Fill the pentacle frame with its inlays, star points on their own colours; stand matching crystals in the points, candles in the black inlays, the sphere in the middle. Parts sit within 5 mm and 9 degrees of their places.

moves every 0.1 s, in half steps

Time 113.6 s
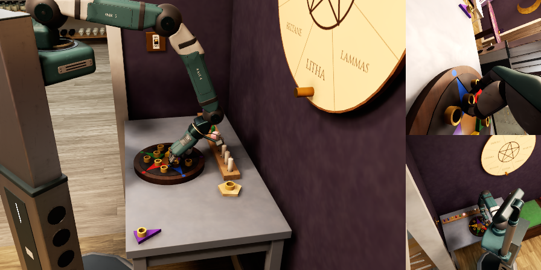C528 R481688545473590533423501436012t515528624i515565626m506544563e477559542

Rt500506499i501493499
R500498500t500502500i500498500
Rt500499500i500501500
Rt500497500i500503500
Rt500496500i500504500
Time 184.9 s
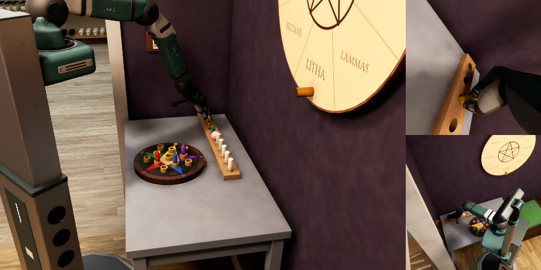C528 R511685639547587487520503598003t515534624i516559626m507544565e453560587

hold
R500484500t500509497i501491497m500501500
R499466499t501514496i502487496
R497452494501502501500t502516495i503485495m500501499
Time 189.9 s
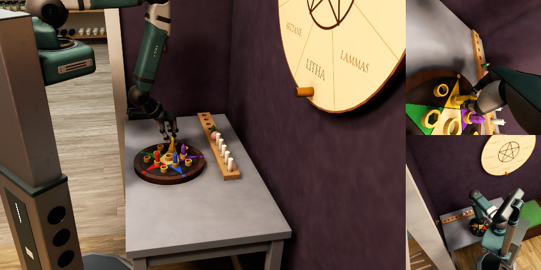C528 R475678572524595478560503580003t517534625i516560626m507545563e467541569

hold
hold
R500504500
R500510500t501512496i502487495
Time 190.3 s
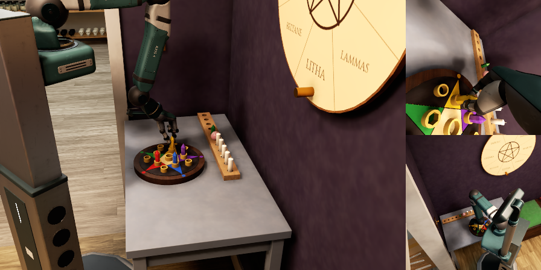C528 R475678572524595478560503580003t517534625i516560626m507545563e467541569

R499512499t500504499i500496499
R499510499t500499500i500501500
R500506500t500497500i500503500
Rt500495500i500505500
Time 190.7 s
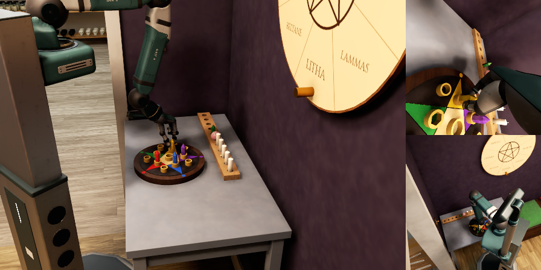C528 R475680572524595478560503580006t517532625i516562626m507545563e467543569

Rt499494499i499506499m500498503
Rt499496500i499504500m500499507
Rt499499500i499501500m500498508
Rm499500506
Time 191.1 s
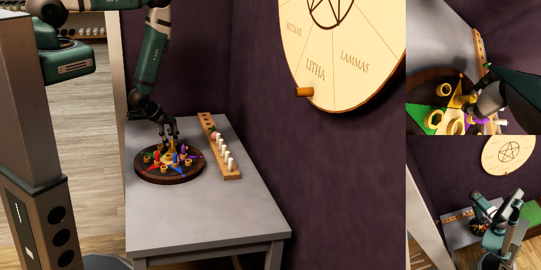C528 R475681572524595478560503580013t516527625i515567626m507543569e467543569

R500496500m499501505
R500482500m500500502
R500466500m500500502
R500456500m500500501
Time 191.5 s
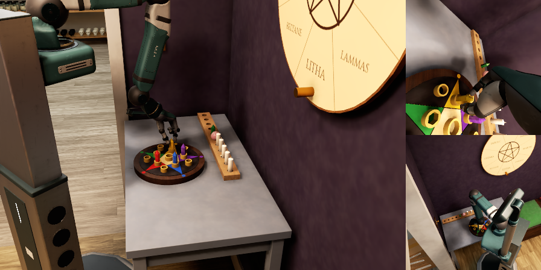C528 R475677572524595478560503580012t516528625i515566626m506543573e467539569

R503456503t499497500i500502500
R520464519501502501500
R541474538504504504500
R563484562507506507500
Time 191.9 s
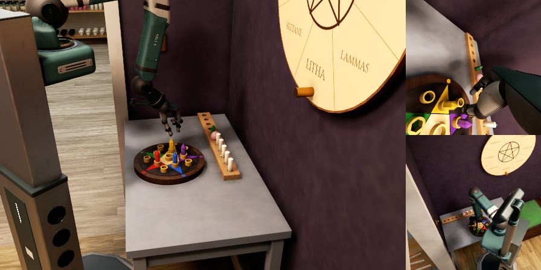C528 R479669576522595480561503579016t515525625i515568626m506543574e465530569

R576494577508510509500
R584498583509512510500
R586500584511514512500
R584498585511516512500
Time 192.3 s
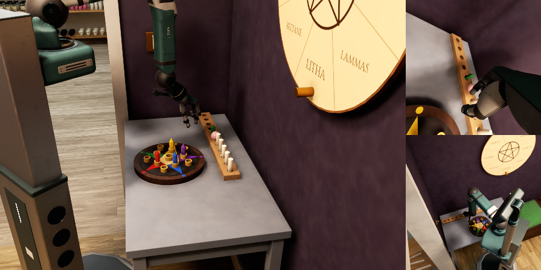C528 R496668594513598485568503574016t515525625i515568626m506543574e463528572

R583498584511516512500
R579498580508512509500
R569502572507510507500
R548514549
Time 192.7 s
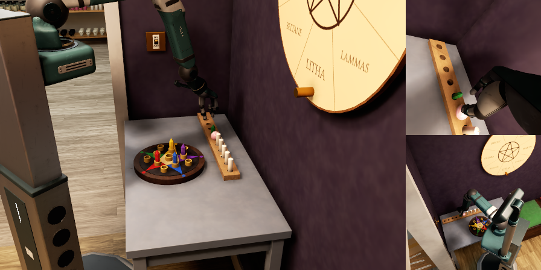C528 R513669611503599490574504567016t515525625i515568626m506543574e463534574

R524528526503502500500
R508536512
R500538503
R500524500
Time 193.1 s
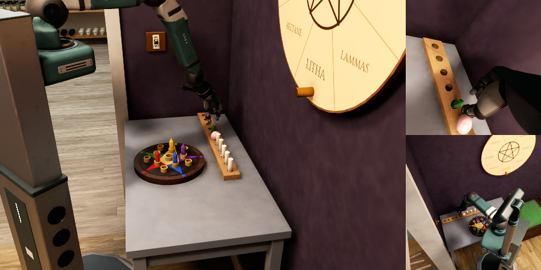C528 R516676615503600491575504566016t515525625i515568626m506543574e463543576

R500508500
hold
hold
R500514500
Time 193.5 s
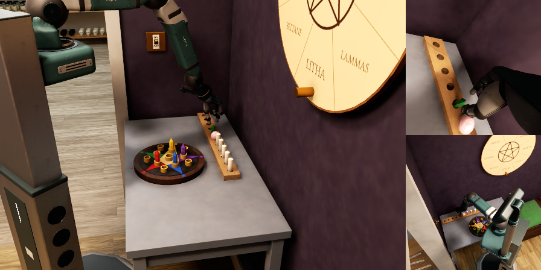C528 R516677615503600491575504566016t515525625i515568626m506543574e463544576

R500528500
R499534499
R499532499t500507500i500494500
R500524500
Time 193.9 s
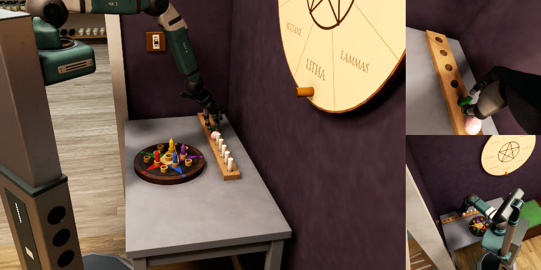C528 R516683615503600491575504566014t515526625i515567626m506543574e464550576

R500518500t500507500i500493500
Rt500506500i501493500
Rt500506500i501493500
R500500500t500502499i500496499
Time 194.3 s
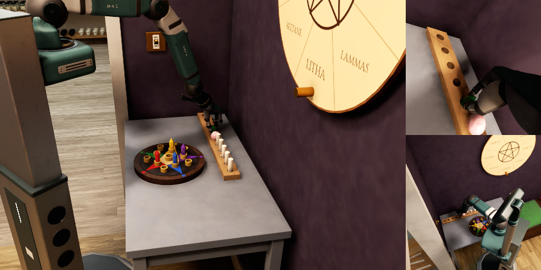C528 R516685615503600491575504566004t515533625i516560627m506543574e463553576

Rt501506497i501493497m500500499
Rt501508497i501492497m500500497
Rt501510498i501492498
Rt501509498i501492498m500500497
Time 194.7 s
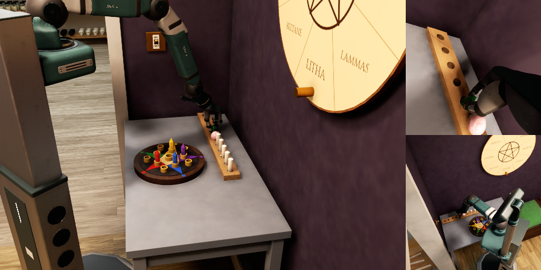C528 R516686615503600491575504566004t515533624i516559626m506543572e463553576

R499498501495488494500m500500497
R497500503488474487500
R496500501484464482500m500500497
R493500501481458477500
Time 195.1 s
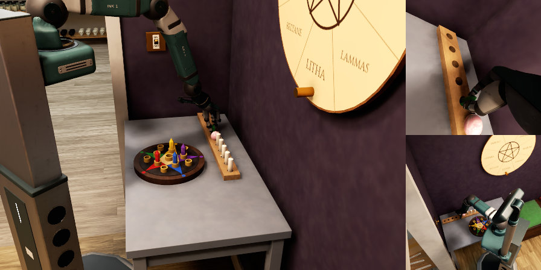C528 R516686615513598485563503577004t515533625i515560626m506544569e463553576

R494502503481456471500m500500497
R493502501481458468500
R492502500484460465500
R492504500486462464500m500501498
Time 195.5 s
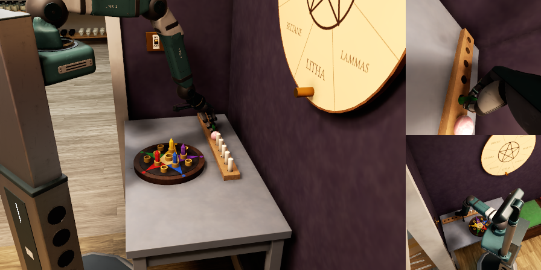C528 R516685615541589481536503593004t515533625i515560626m506544566e462554578

R493504498489470467500
R496504498493478474500
R499502499496488484500
hold
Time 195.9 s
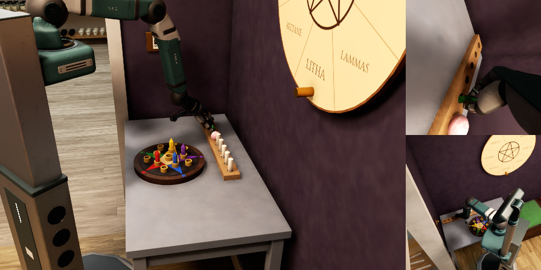C528 R515686615561578484520504598004t515533625i515560626m507545565e461557579

hold
R501486499t500509497i502489496
R500470500t501514495i503485494
R497454497t501517494i503483493m500500499
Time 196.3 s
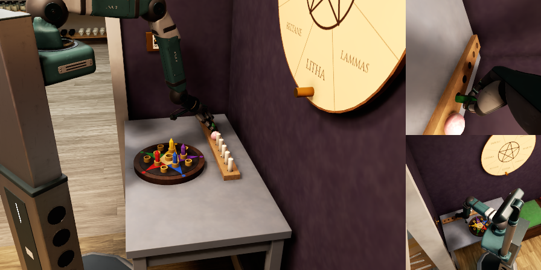C528 R515683615561578485520503598004t515533625i516559626m507545565e461554579

R492442491t501518494
R478428476501504504500i502484494m500500499
R459420459503506506500m500500499
R439432442501506507500
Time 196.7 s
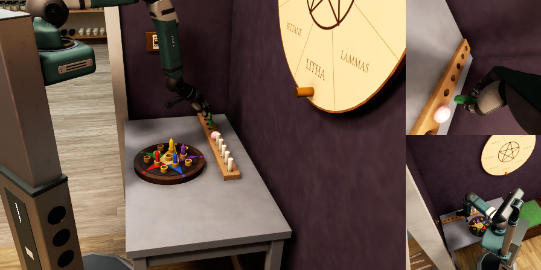C528 R510668610559579484523503597004t515533624i516559625m507545563e460537578

R426454429501508507500
R421476423501510507500
R418494420501510507500
R417500419502510509500
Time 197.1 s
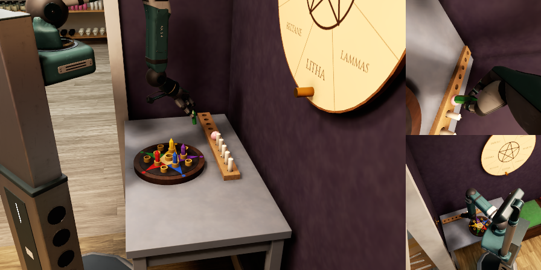C528 R492661595554582482528503596004t515533624i516559625m507545563e460527576

R417500419502510509500
R417500419501512507500
R417502419501512507500
R417510422501512507500
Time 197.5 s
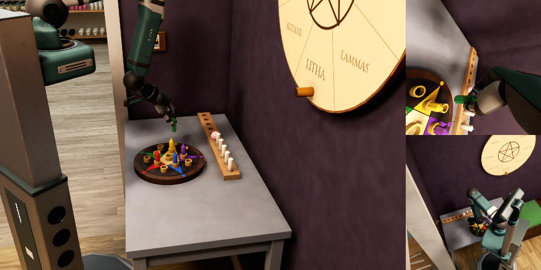C528 R474661577547586479536503593004t515533624i516559625m507545563e462529574

R421522426501512507500
R443540444500510506500
R465554465500506503500
R484550482
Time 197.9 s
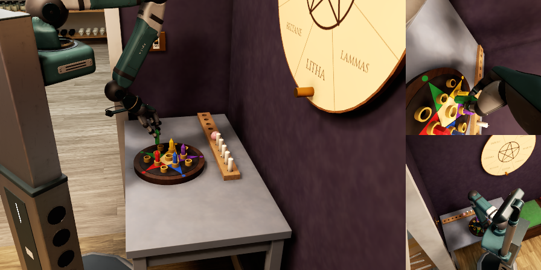C528 R461669565543588477542503591004t515533624i516559625m507545563e466543572

R495538494499502501500
R499520499
R500506500
R500500500500500500500
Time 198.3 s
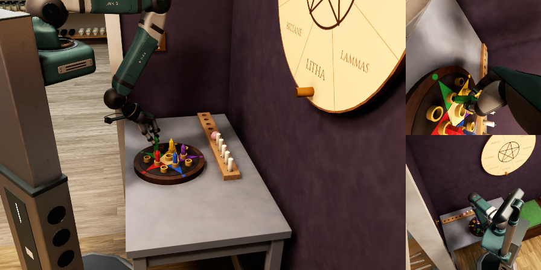C528 R460675564542588477543504590004t515533624i516559625m507545563e466548572

hold
R500500500t503517494
R500504503
R498508504500498500500
R500508503
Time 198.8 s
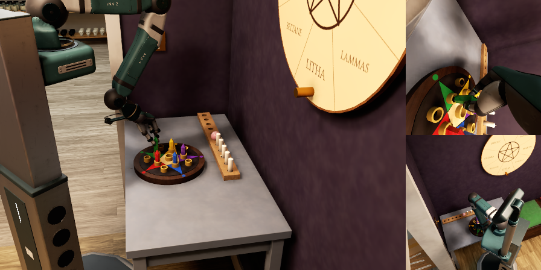C528 R460675565542588477542504591003t515534624i516559625m507545563e466549572

R501510501
R500512500
R500512500
R499508499
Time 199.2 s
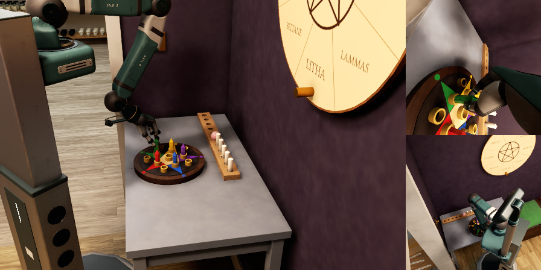C528 R460677565542588477542504591003t514534624i516559625m507545563e466551572

R499508499
hold
hold
R497500500
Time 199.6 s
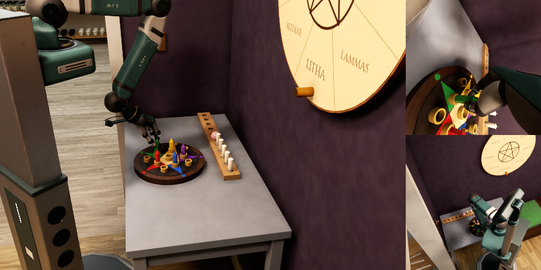C528 R460678565542588477542503591003t514534624i516559626m507545563e466551572

R497492500
R499488501
R500486500
R500490500
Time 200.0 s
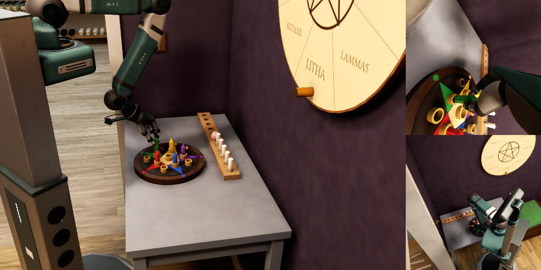C528 R460675565542588477542504591003t515534624i516559626m507545563e466549572

hold
hold
hold
R501502499
R504506499500502500500
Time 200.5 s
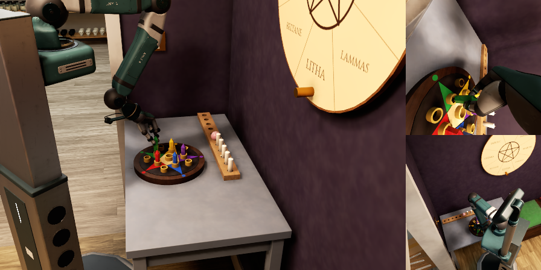C528 R460675565542588477542504591003t515534624i516559626m507545563e466549572

R504510499
R501512499
R499512499
R499512499
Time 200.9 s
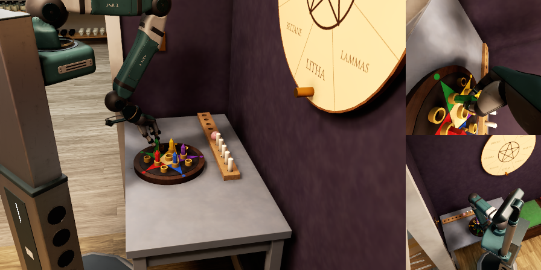C528 R460677565542588477542504590003t515534624i516559626m507545563e466551572

R500508500
hold
hold
R499506499
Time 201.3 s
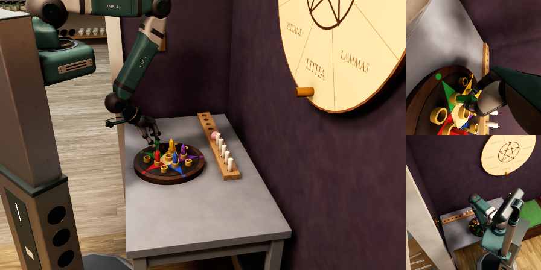C528 R460679565542588477542504590003t515534624i516559626m507545563e466552572

R499510499t502513497i502487496
R499510499t501504499i501496499
R500510500t500499500i500501500
Rt500497500i500503500
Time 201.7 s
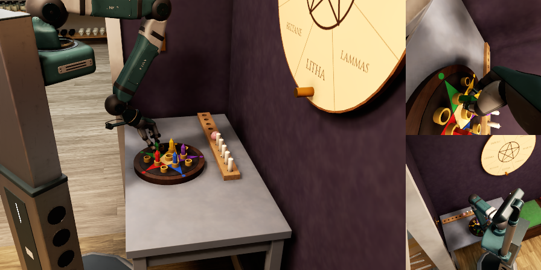C528 R460680564542588477543504590005t516533625i516560626m507545563e466554572

Rt500495500i499505500
Rt500495499i499506499m500498503
Rt500497500i500504500m500497505
Rt500499500m500499507
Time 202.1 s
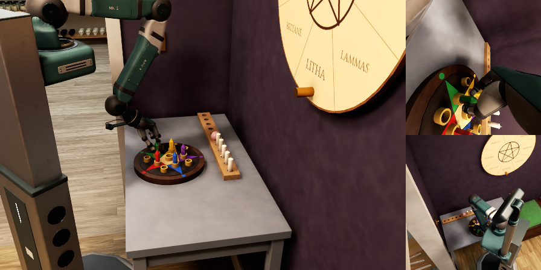C528 R460681565542588477543504590012t515527624i515566625m507543566e466555572

Rm500500504
R500498500t500501500i500499500m500500503
R500484500m500500502
R500466500t500497500i500503500m500500502
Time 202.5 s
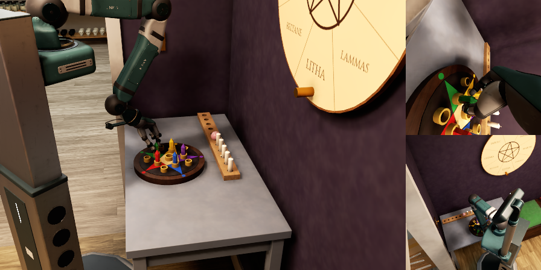C528 R460680565542588477543504590012t515528624i515566626m507542571e466553572

R507454502501504501500m500500502
R522450504503508503500m500500502
R555460509505516506500
R587474518508524509500m500501502
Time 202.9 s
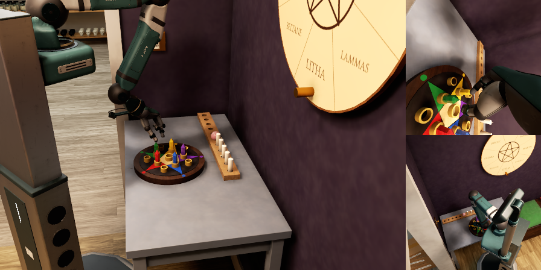C528 R466670566538589476548503588016t515525624i516569626m507542573e467540569

R608486523509528513500
R617492523511530515500
R618496522512530513500
R617498523512530513500
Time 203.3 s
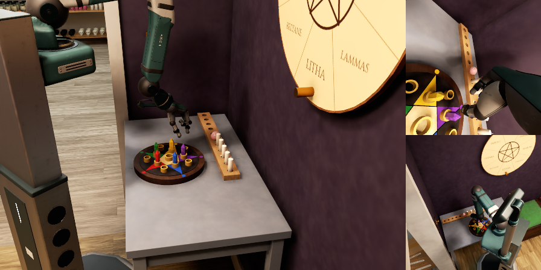C528 R489668571524594477566502575017t515525624i516570626m507543574e468529562

R615498522512530513500
R615496522512528513500
R610498521512524510500
R600504520510520507500
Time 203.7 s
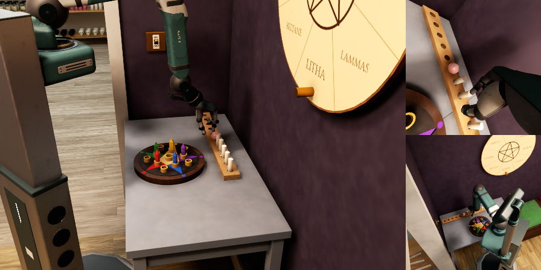C528 R514668576510598482580503560017t515525624i516570626m507543574e470529558

R570518514505514506500
R537530507503508503500
R513522502503504500500
hold
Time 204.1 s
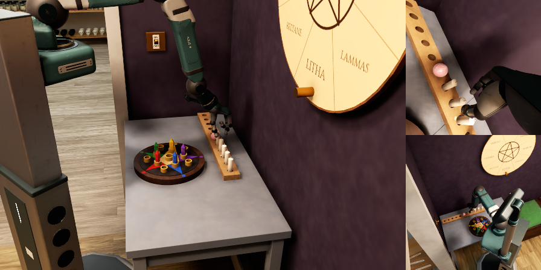C528 R524673578505599485584504554017t515525624i516570626m507543574e472536557

R499500499
hold
R500502500
R500516500
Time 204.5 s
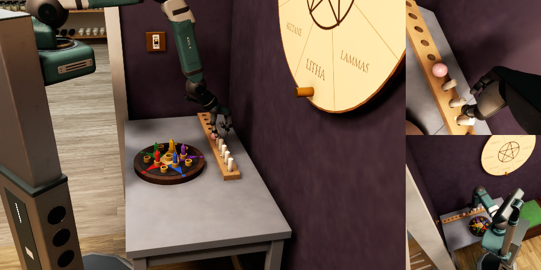C528 R524673578506599485584503554017t515525624i516570626m507543574e472536557

R500532500
R500540500
R500538500t500505500i500493499
R500530500
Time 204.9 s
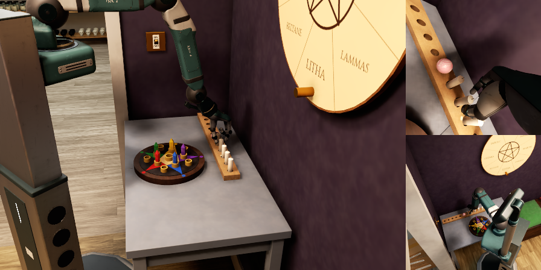C528 R524681578505599485584504554016t515525624i516568626m507543574e473544557

R500520500t500505500i500494500
R500510500t500504500i500496500
Rt500504500i500496500
Rt500504500i500495500
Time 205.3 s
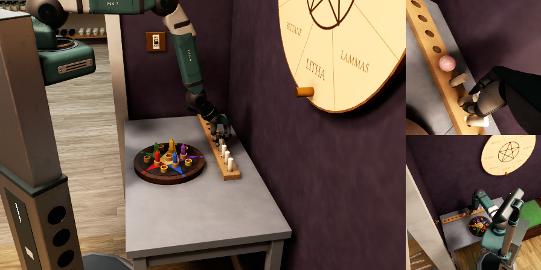C528 R524683578506599485584503554007t515531624i516562626m507543574e473546557

Rt500503499i500497499
Rt501509497i502490497m500500498
Rt502516495i503484494m500500497
R500498500t502517494i503483493m500500497
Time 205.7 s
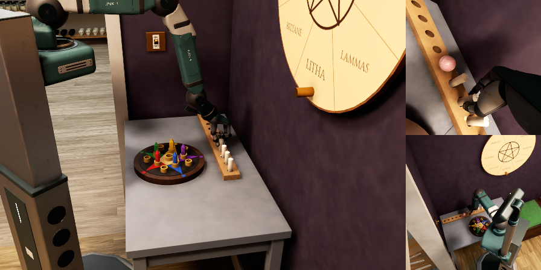C528 R524683578506599485584503554005t515532624i516560625m507543573e473546557

R500484500t502518494i503482493m500500497
R499468499t501518494m500500497
R493452498m500500497
R482444498500498500500m500500497
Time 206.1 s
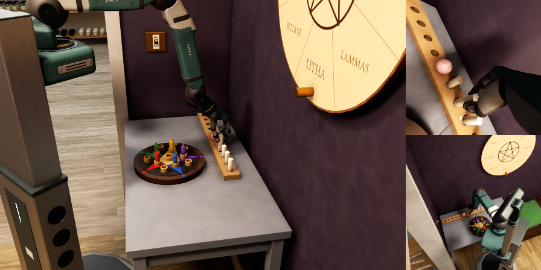C528 R523677578506599485584503554004t515532624i517559625m507544569e473540557

R449442495500496500500
R413448491500494500500t503518494m500500497
R389468488500494500500
R380490488499492501500m500500497
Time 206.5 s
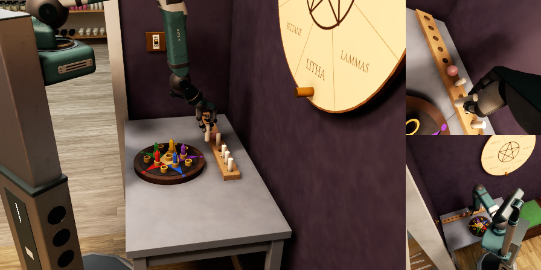C528 R506667576507599486582502557004t515532624i517559625m507544566e469527559

R393504487499492501500
R413512491499492501500
R446524495m500501499
R477532499t503515495i501486495
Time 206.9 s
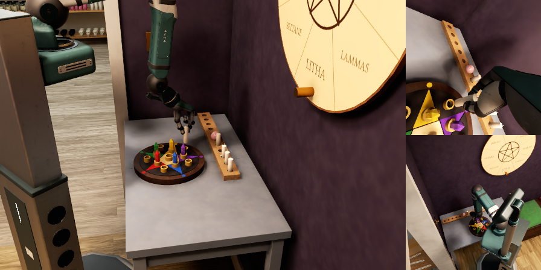C528 R488669574508599485579503561004t515532624i517559625m507544564e468528563

R496522501t502510497i500491497m500501499
Rt502508498i500493498
hold
hold
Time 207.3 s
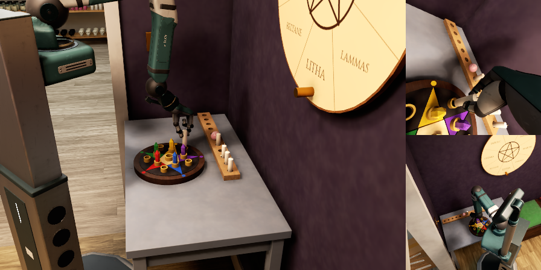C528 R488672574507599485579503561006t516532624i515560625m507545563e468530563

R501504501i501491497
R503510503500500500500
R501510501t501509498
R500510500
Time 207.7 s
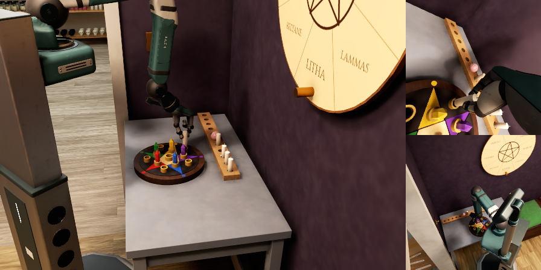C528 R488673574507599485579503561006t516532624i516560625m507545563e469532563

R499512499t501510497i502490497
R499512499
R500508500t501511497
Ri501489497
